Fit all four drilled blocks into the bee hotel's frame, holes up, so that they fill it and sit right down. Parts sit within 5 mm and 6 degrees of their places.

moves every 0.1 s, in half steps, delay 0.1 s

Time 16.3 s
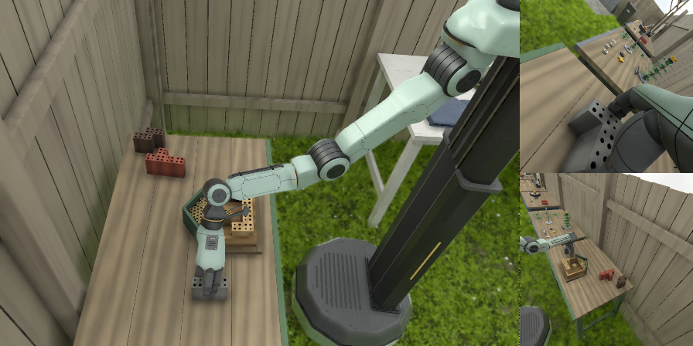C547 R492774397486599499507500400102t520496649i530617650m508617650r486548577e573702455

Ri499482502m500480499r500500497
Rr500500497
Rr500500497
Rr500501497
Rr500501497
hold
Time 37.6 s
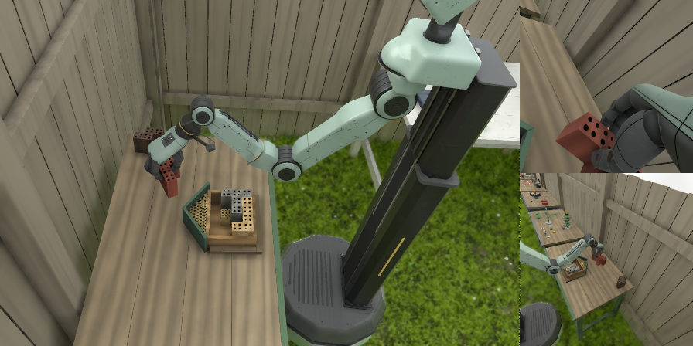C547 R451748471492599514411499454029t520531649i531579650m508579650r487551568e550740482

R620498446502540499500
R629500447501538497500
R628500450501534497500
R593502466502524496500
R551502483502512496500
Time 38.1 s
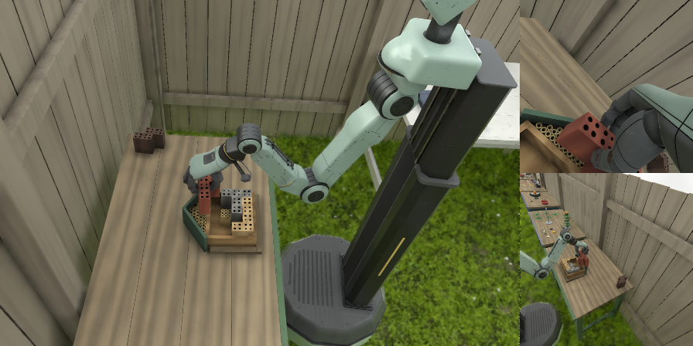C547 R487748456497599516400498491029t520531649i531579650m508579650r487551568e576754471

R518502495
R502502499
R499500498501500497500
hold
R500500500
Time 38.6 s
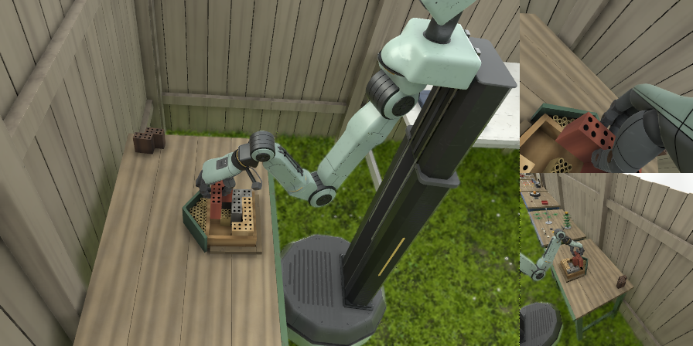C547 R491748455499599516400500495029t520531649i531579650m508579650r487551568e577754470

R498508501
R498516501
R498518501
R500518500
R503526501
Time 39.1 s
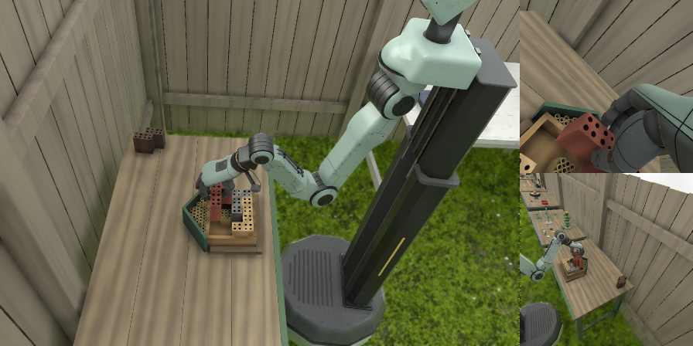C547 R491752455499599516400500495029t520531649i531579650m508579650r487551568e580755471

R504534502t504534488
R501530502
R500522500
R500512500
hold
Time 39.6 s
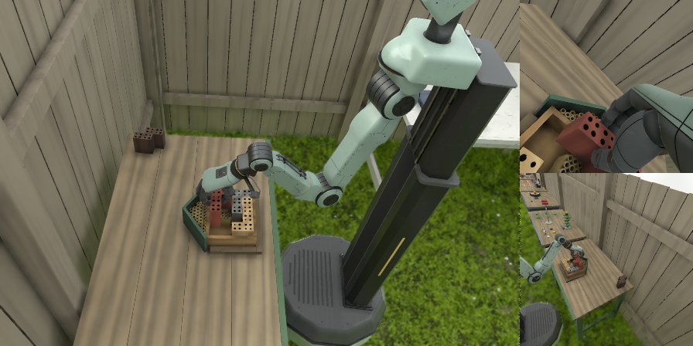C547 R491760455499599516400500495029t520531649i531579650m508579650r487551568e585756473

hold
hold
R500522500
R500544500
R500548500
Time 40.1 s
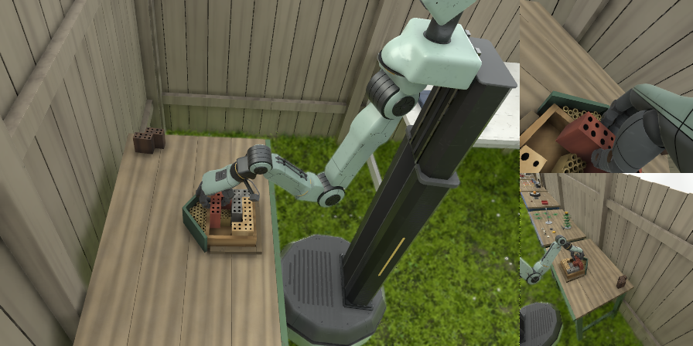C547 R491765455499599517400500495029t520531649i531579650m508579650r487551568e588757474

R500538500
R500528500
R501518502
hold
R500500500
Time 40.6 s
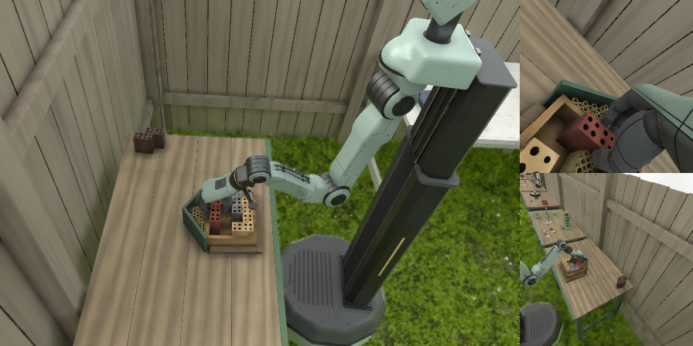C547 R491772455499599516400500495029t520531649i531579650m508579650r487551568e592758475

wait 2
Rt502526492i498487496m499487494
Rt501509498i499496499m500496498
Rt500499500i500501500m500501500
R500496500
R500482500i500501500m500501500
R500466500t500500499i500501500
R500462500t500498500i500503500m500503500
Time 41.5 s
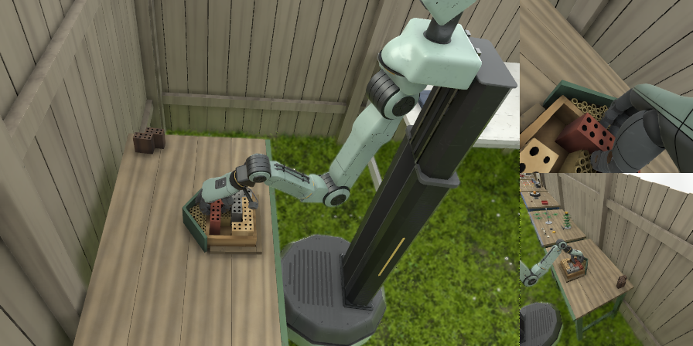C547 R491769455499599516400500495033t520528649i531581650m508581650r487551568e590758475

R500468500t500495500i500506500m500507500r500499503
R500482500r500498507
R500494500t499498500r500497508
Rm500501500r500498508
hold
